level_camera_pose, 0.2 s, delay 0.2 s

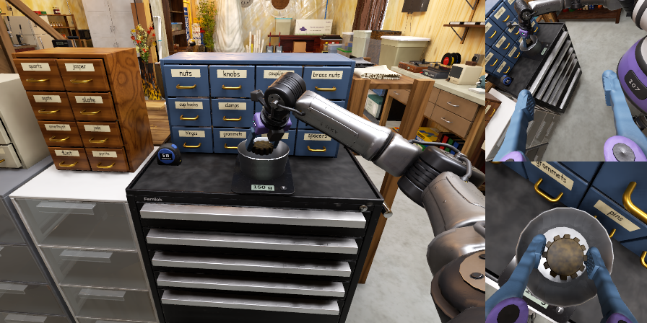R 55 307 668, -17 81 56, 96 0 28, 59. L -253 61 139, 66 57 48, 52 11 -85, 100. Camera 1370, 0 48 88, 100 0 0
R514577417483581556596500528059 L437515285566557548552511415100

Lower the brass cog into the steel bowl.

R515590418483581556596500528045
